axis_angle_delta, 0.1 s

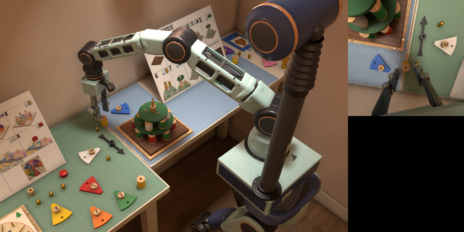R 617 289 76, -1 0 -100, -44 90 0, 46. Base. Camera -401 780 1125, 54 -46 -70, -65 -76 0

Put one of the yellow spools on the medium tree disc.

position: -0.1 -0.1 -2.4
